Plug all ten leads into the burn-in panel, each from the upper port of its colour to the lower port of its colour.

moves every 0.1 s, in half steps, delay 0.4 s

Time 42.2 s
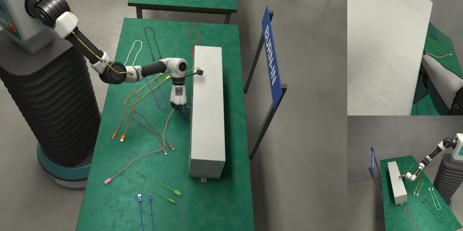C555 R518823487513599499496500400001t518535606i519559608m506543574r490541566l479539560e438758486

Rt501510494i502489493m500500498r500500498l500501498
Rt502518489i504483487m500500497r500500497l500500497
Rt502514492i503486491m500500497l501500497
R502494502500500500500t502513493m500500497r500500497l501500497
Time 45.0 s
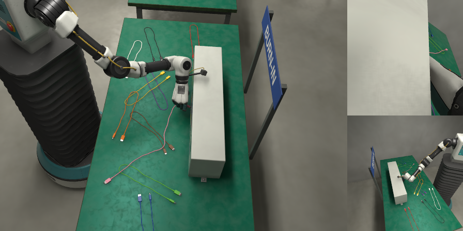C555 R521822488514599497484500401000t517542606i519550608m506545561r490543556l478542551e442757493

R514490503501504510500
R514492503500506506500
R514496505498506496500
hold
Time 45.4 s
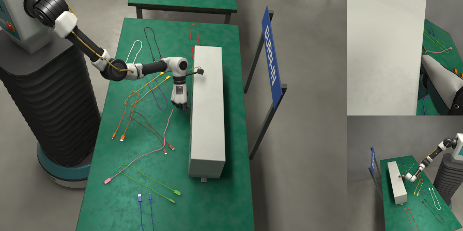C555 R521822488521598497487500401000t517542606i519550608m506546560r490543556l478542551e439758491

hold
hold
R502496500
R496496502500500500500m500500502
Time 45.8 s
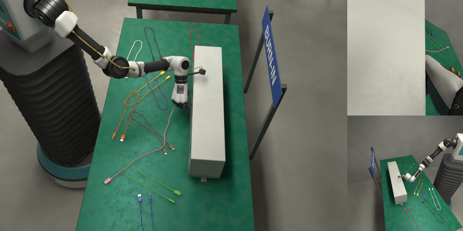C555 R521822489519598496483500402000t517542606i519550608m506546560r490543556l478542551e441757494

R494498502t504518487i504483484m500500502r500499502l500499501
Rt502501496i501499495m500499506r500499503l501499503
R498494502t501489501i499512499m500498512r500498508l501498507
Rt501487501i498514500m500498510r500499505l500499505
Rt501488502i498512501m500499509l500499503
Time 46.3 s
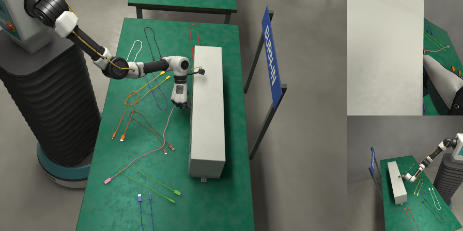C555 R521822489520598496483500402000t517542606i519550608m506545561r490543556l478542551e440758493

Rt500495501i499507500m500500506r500500502l500500502
Rt500499500i500502500m500500503r500499503
R496494502t500499500m500501502r500500502
R490482501i500499500r500500502l500500501
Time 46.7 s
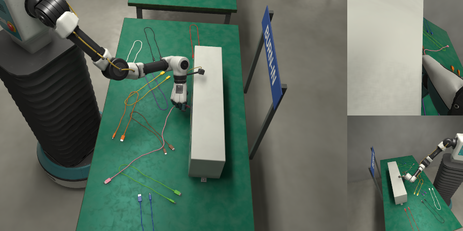C555 R521822489520598496482500402003t518534606i518561608m506543569r490541562l479540556e440758492

R480472501500498500500l500500501
R460476498500494502500
R438488496502490506500
R420496495502486508500
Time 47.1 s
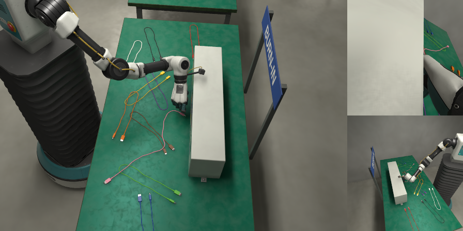C555 R521822489520598496482500402010t518529607i518566608m506543574r490540565l478540558e440758492

R412500495502484508500l501499501
R424500495500486508500
R446500499500492506500
R472500500500496504500
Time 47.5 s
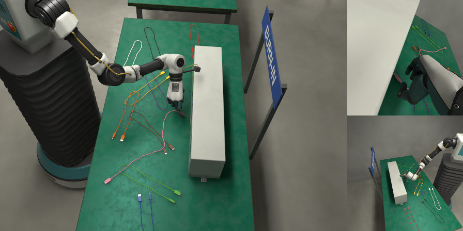C555 R514818489518598497486500401012t518528607i518566608m506544574r490540566l478540559e435759482

hold
hold
hold
R500496502
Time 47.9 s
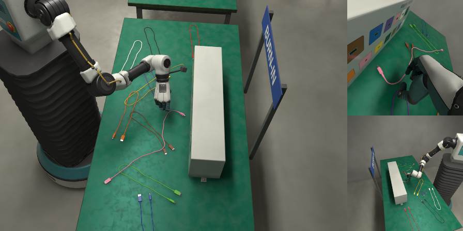C555 R499819488514599499495499400012t518528607i518566608m506544574r490540566l479539560e428758469

hold
Rt500499500i500501500
R502500500500502494500
R506502500501502486500
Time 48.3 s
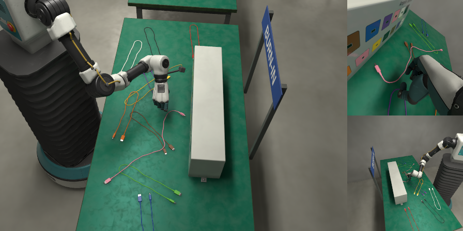C555 R498819488513599499496500400012t518528607i518566608m506544574r490540566l479539560e427758468

R510506499499504476500t499499500
R512508497498506470500
R514510495496506468500i500501500
R516510497496506468500
R516510497496506468500
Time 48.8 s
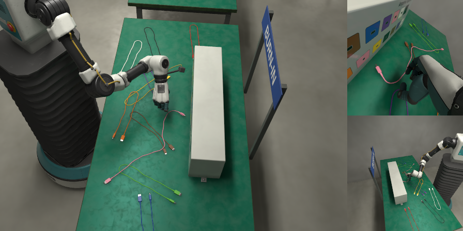C555 R499820488517599499495500400013t518527607i518567608m506544575r490540566l479539560e427758468

R514510499498506470500
R510508499497504476500
R508504500499504482500
R504500500499502490500
